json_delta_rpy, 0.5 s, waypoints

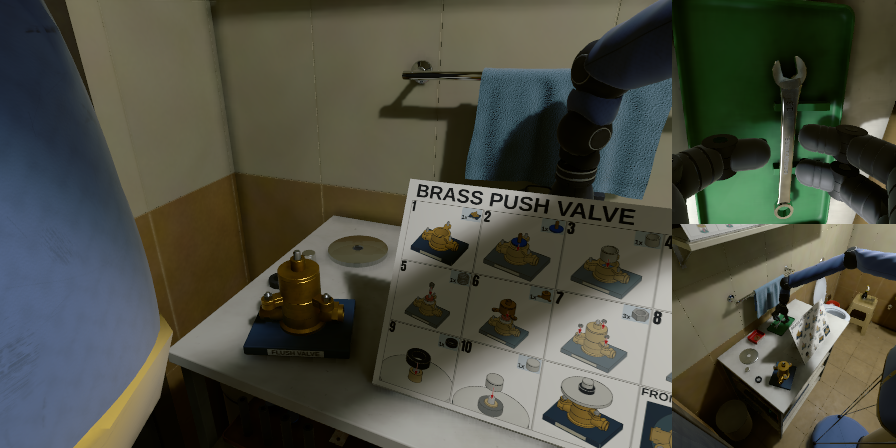R 893 -386 845, 16 -2 -99, 99 2 16, 20, tips 0 -22 159, 15 20 160, -15 20 161. Camera 69 -281 1276, 84 36 -42, 37 -93 -4

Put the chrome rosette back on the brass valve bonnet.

{"arm": {"position": {"x": -3.5, "y": 21.8, "z": 1.5}, "grip": 0.63, "thumb": {"thumb_x": 0.0, "thumb_y": -41.3, "thumb_z": 18.0}, "index": {"index_x": 0.0, "index_y": 41.6, "index_z": 18.6}, "middle": {"middle_x": 0.0, "middle_y": 41.7, "middle_z": 17.6}}}
